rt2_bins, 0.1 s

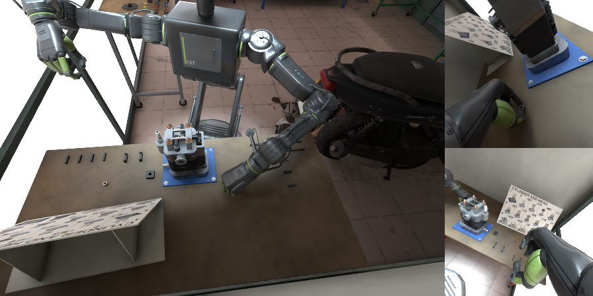R 407 -269 1094, -9 24 -97, 94 35 0, 15, tips 17 26 107, 17 68 108, 7 43 74, -10 40 66, -21 39 59. L 527 230 815, 2 0 -100, -57 82 -1, 1, tips 15 -36 124, 16 -60 125, 7 -44 69, -10 -41 61, -21 -40 55. Base. Camera 822 246 1498, -54 -10 -83, -24 97 3

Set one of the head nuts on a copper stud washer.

0 128 128 128 128 128 128 213 128 128 128 128 128 128 128 128 128 128 128 128 128 128 128 128 128 128 128 128 128 255 128 128 128 128 128 128 128 128 127 128 128 127 128 128 127 128 128 128
